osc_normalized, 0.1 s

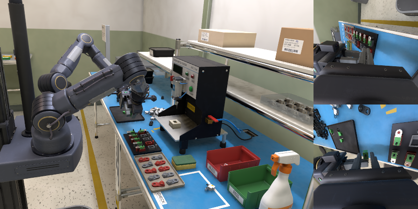R 457 123 104, -1 57 -82, 0 -82 -57, 26. L 432 132 102, 1 -82 -57, -1 57 -82, 1. Base. Camera 140 -1120 622, 32 88 -34, 94 -33 5

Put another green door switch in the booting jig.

[0.000, 0.000, 0.000, 0.000, 0.000, 0.000, 1.00, 0.000, 0.000, 0.000, 0.000, 0.000, 0.000, 1.00, 0.000, 0.000, 0.000]
